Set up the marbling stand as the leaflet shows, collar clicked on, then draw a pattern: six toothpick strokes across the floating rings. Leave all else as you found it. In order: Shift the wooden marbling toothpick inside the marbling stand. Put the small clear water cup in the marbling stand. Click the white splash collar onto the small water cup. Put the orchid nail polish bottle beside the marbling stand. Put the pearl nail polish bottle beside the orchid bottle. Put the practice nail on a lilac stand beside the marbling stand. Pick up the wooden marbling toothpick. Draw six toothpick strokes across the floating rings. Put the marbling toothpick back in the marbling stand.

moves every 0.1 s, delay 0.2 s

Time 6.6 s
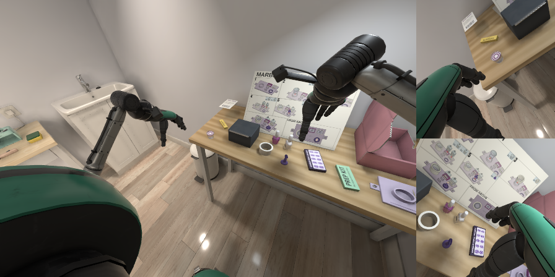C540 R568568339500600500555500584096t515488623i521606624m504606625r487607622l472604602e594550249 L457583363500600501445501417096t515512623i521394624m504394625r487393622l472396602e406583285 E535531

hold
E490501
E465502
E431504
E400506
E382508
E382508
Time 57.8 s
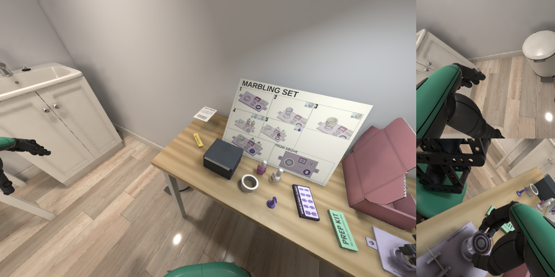C545 R631605262500600500400500506035t516520625i524571625m506570625r490543556l478542551e620543192 L382581304500600500510501401096t515512623i521394624m504394625r487393622l472396602e393581211 E494533

R500508500
R500506500501500500500
R500504500
R500503500
hold
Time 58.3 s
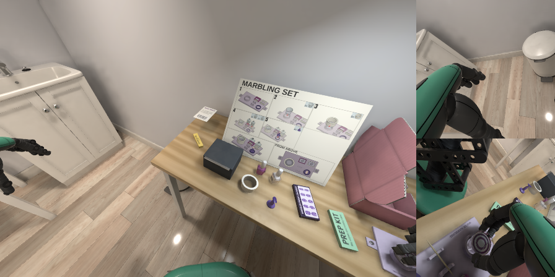C545 R631609262499600501400499506035t516520625i524571625m506570625r490543556l478542551e620543193 L382581304500600500510501401096t515512623i521394624m504394625r487393622l472396602e393581211 E494533

hold
hold
hold
Rt500506499i499497500m501497499
Rt500502500i500499500m500499500
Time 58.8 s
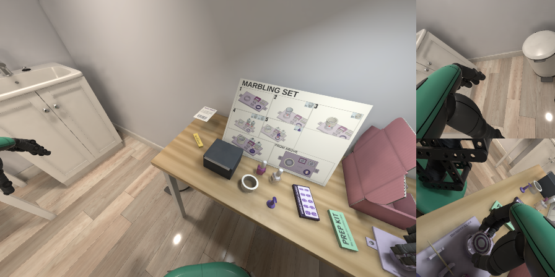C545 R632609262500600501400500506035t516520625i524571625m506570625r490543556l478542551e620543193 L382581304500600500510501401096t515512623i521394624m504394625r487393622l472396602e393581211 E494533

Rt500499500i500501500m500501500
Rt500499500i500501500m499501500
Rt500498500i500502500m500502500
Rt500497500i500503500m500503500
Rt500494500i500506500m500507500r500499502l500499501
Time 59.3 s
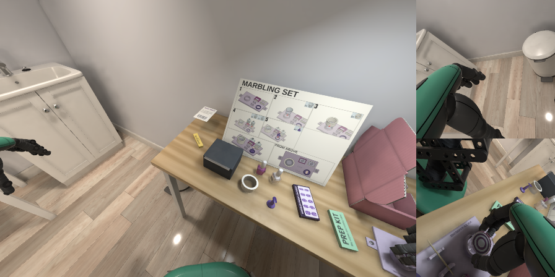C545 R632610262500600501400499506038t516519625i524572625m506572625r490543556l478542551e620543193 L382581304500600500510501401096t515512623i521394624m504394625r487393622l472396602e393581211 E494533

Rt500494500i500507500m500508500r500497503l500499503
Rt500496500r500498506l501498506
Rr500499504
Rr500500503l500500502
Rr500500502l500500502
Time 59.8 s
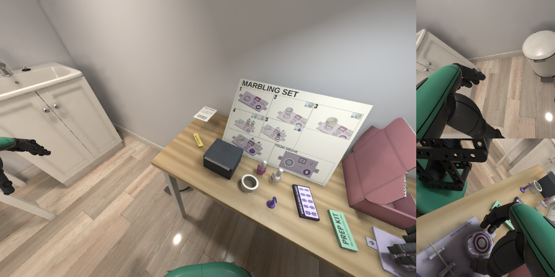C545 R632610262500600501400499506053t515512625i524580625m506580625r490540561l478540555e620543193 L382581304500600500510501401096t515512623i521394624m504394625r487393622l472396602e393581211 E494533

Rt500501500r500500502
Rr500500502
Rr500500502l501500502
Rr500500502
hold
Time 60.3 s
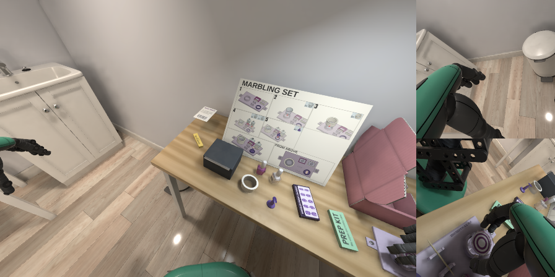C545 R632610262500600501400499506053t515513625i524580625m506581625r490540564l478539558e620543193 L382581304500600500510501401096t515512623i521394624m504394625r487393622l472396602e393581211 E494533

R500498499
R500492499
R500486500
R500483500
R500484500
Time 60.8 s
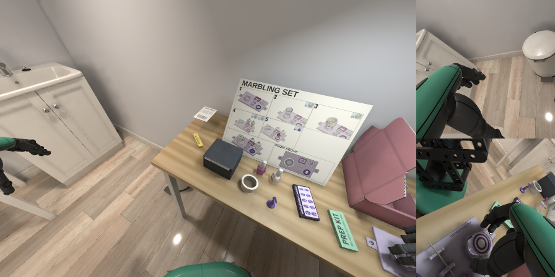C545 R632608262500600501400499506053t516513625i524580625m506581625r490540566l479539559e620543192 L382581304500600500510501401096t515512623i521394624m504394625r487393622l472396602e393581211 E494533

R500490500
R500497500
hold
hold
R500499500 L500499500
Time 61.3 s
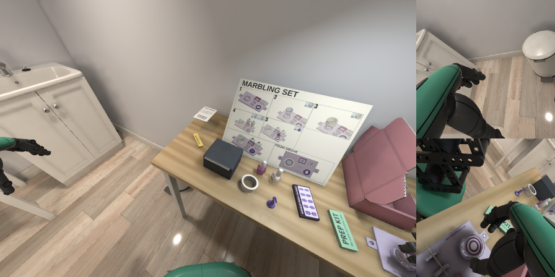C545 R632603262500600501400499506053t516513625i524580625m506581625r490540566l479539559e620542192 L382581304500600500510501401096t515512623i521394624m504394625r487393622l472396602e393581211 E494533

R500495500e502491500 L500495500e501496500
R500489500e504477500 L500488499e501490500
R500482500e506466500 L500480499501500500500e501481498
R500477499501500500500e506462499 L500476499e500476498
R500472500e506461499 L500471500e498472499
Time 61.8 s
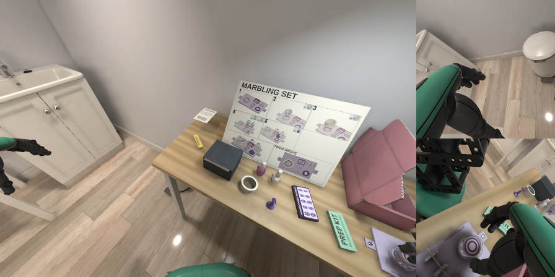C544 R631603264499600501400499506053t516513625i524580625m506581625r490540566l479539559e621537193 L382581305500600501510501401096t515512623i521394624m504394625r487393622l472396602e393580212 E494533

R501472500e505464499 L500472500e498473500
R500475500e505469500 L500476500e499475499
R500478500e504472500 L500479500e500477498
R500480500e504475500 L500481500e501478497
R500480500e504475500 L500480500e501477497
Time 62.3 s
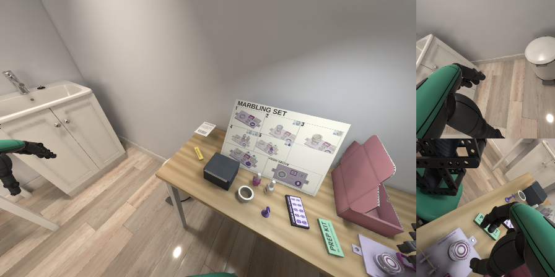C541 R631603270499600502400499506053t516513625i524580625m506581625r490540566l479539559e623533199 L381581311500600501511501401096t515512623i521394624m504394625r487393622l472396602e392580218 E494533

R500478500e504472501 L500478500e500476498
R500478500e504472501 L500479500e500476498
R500478500e504473501 L500479500e500477498
R500479500e504474501 L500480500e500477498
R500480500e503474501 L500480501e500477499
